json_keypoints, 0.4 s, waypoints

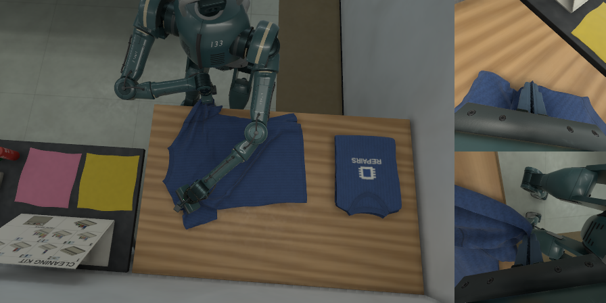R 181 25 808, -13 -2 -99, -88 -45 12, 3. L 704 91 803, 47 -39 -79, -63 -78 1, 3. Base. Camera 646 311 2018, -20 -9 -98, -36 93 -1
{"right": {"points": [196.6, 26.5, 926.7, 190.7, 29.8, 806.3, 170.7, 19.6, 809.1]}, "left": {"points": [647.3, 137.9, 898.5, 696.4, 82.3, 803.4, 710.6, 100.1, 803.1]}, "base": [0.0, 0.0, 0.000]}

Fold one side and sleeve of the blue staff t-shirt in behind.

{"right": {"points": [196.4, 26.4, 926.4, 189.8, 29.2, 806.2, 171.7, 20.0, 808.7]}, "left": {"points": [648.5, 137.4, 898.2, 698.3, 82.6, 803.1, 712.0, 99.9, 802.9]}, "base": [0.5, -0.2, 0.000]}
